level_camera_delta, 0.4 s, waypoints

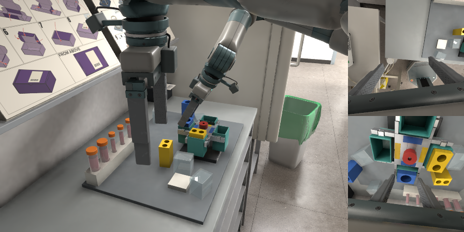R 32 454 880, -42 89 19, -40 0 -92, 63. L -44 254 429, 0 100 0, 16 0 99, 128. Base. Camera 1484, -1 45 89, 100 2 0

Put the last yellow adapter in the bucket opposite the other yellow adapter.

R477475466493494483500 L501500500500500500500 B500500500
